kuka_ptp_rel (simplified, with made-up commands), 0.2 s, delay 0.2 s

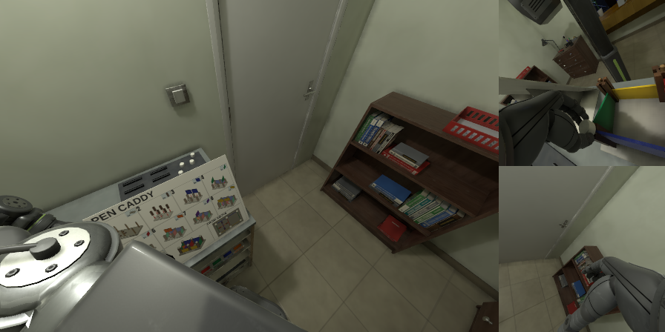R joints -22 135 45 93 111 -69 35, 525 -264 567, 0 0 -100, 100 0 0, 81, tips 13 -10 103, 18 89 104, 3 90 105, -11 90 102, -24 88 86. L joints 68 122 -121 89 142 -69 -142, 63 549 126, -1 -1 -100, -23 97 -1, 19, tips 13 -24 104, 20 -55 105, 5 -55 105, -8 -36 47, -18 -35 43. Torso joints 932. Base. Head 23 49. Camera 123 32 679, 61 26 -75, 39 -92 0

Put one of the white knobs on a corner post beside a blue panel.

L: PTP_REL {A1 -1.63, A2 1.74, A3 3.28, A4 1.64, A5 -0.62, A6 -1.39, A7 1.40}
L: GRIP(25.1)
L: SET_thumb({thumb_x -0.1, thumb_y 2.5, thumb_z 0.3})
L: SET_index({index_x 0.2, index_y -1.9, index_z 0.2})
L: SET_middle({middle_x 0.0, middle_y -2.4, middle_z 0.2})
